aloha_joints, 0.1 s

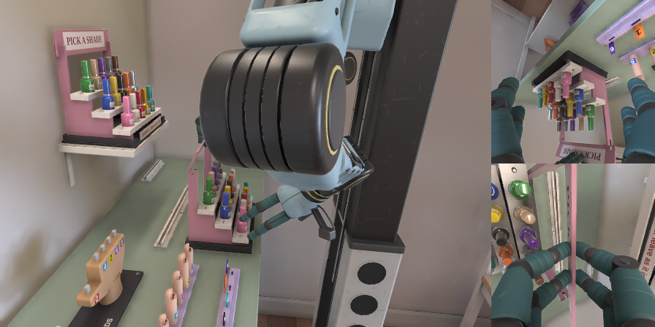R joints -34 24 -41 139 -29 -77 45, 275 -115 248, 53 -1 -85, 85 1 53, 0, tips 19 -7 130, 19 6 130, -19 6 131, -19 -8 130. L joints 20 50 -125 122 -52 -58 -6, 93 76 153, 41 -49 -77, 76 64 0, 112, tips 19 66 131, 19 -66 131, -19 -66 131, -19 66 131. Torso joints 932. Base. Camera 127 686 511, 5 -93 -37, -100 -8 6
[0.345, 0.881, -2.179, 2.132, -0.899, -1.017, -0.098, 1.00, 0.019, 0.066, 0.131, 0.019, -0.066, 0.131, -0.019, -0.066, 0.131, -0.019, 0.066, 0.131, -0.594, 0.414, -0.708, 2.434, -0.509, -1.339, 0.785, 0.00, 0.019, -0.007, 0.130, 0.019, 0.006, 0.130, -0.019, 0.006, 0.131, -0.019, -0.008, 0.130, 0.932, 0.000, 0.000, 0.000]

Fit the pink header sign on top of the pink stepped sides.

[0.345, 0.882, -2.179, 2.132, -0.900, -1.016, -0.098, 1.00, 0.019, 0.066, 0.131, 0.019, -0.065, 0.131, -0.019, -0.065, 0.131, -0.019, 0.065, 0.131, -0.589, 0.407, -0.712, 2.425, -0.507, -1.338, 0.784, 0.00, 0.019, 0.013, 0.118, 0.019, -0.023, 0.108, -0.019, -0.027, 0.107, -0.019, 0.024, 0.108, 0.932, 0.000, 0.000, 0.000]
